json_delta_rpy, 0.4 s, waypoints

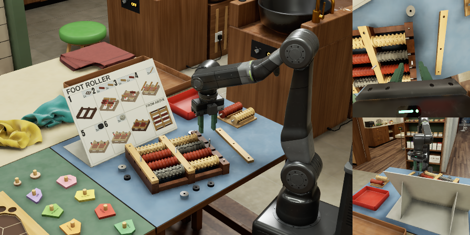R 439 -3 118, 0 -1 -100, -50 -87 1, 40. Base. Camera -529 1541 1168, 51 -71 -48, -81 -58 -1

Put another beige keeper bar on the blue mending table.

{"arm": {"position": {"x": 49.9, "y": 115.9, "z": -15.0}, "rotation": {"roll": 0.7, "pitch": 0.0, "yaw": 0.5}}, "base": {"forward": -0.2, "left": 0.1, "turn_left": 0.0}}
